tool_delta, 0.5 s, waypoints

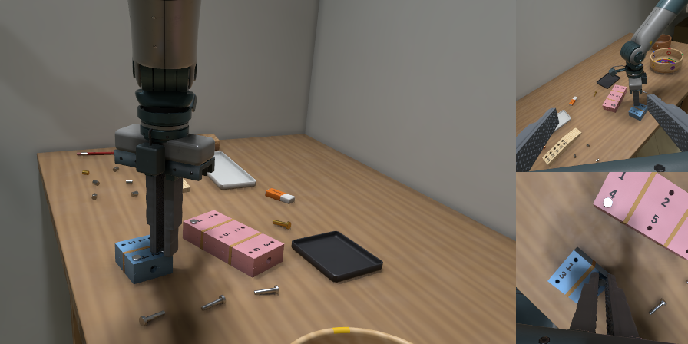R -110 347 623, 0 100 0, 93 0 -36, 11. L -414 -22 794, 87 47 -12, -18 7 -98, 128. Camera 392, 2 34 94, 100 -7 0

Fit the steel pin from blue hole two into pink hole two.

R500499470498500500489 L500500499500500500500
